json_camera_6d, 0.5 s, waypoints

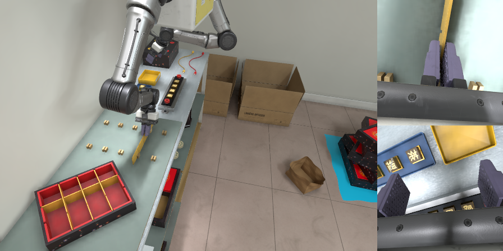R -199 -397 1428, -47 56 68, 41 -54 73, 94. L -200 34 1149, -15 97 22, -98 -17 11, 6. Camera 835, 5 -76 -65
{"right": {"position": [-0.199, -0.397, 1.428], "rotation": [-0.783, -0.622, -0.026, 0.407, -0.543, 0.735], "gripper": 0.094}, "left": {"position": [-0.200, 0.034, 1.149], "rotation": [-0.148, 0.195, -0.970, -0.978, -0.173, 0.115], "gripper": 0.006}}

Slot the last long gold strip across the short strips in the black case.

{"right": {"position": [-0.199, -0.397, 1.428], "rotation": [-0.783, -0.622, -0.026, 0.407, -0.543, 0.735], "gripper": 0.094}, "left": {"position": [-0.200, 0.024, 1.140], "rotation": [-0.148, 0.195, -0.969, -0.978, -0.173, 0.115], "gripper": 0.000}}
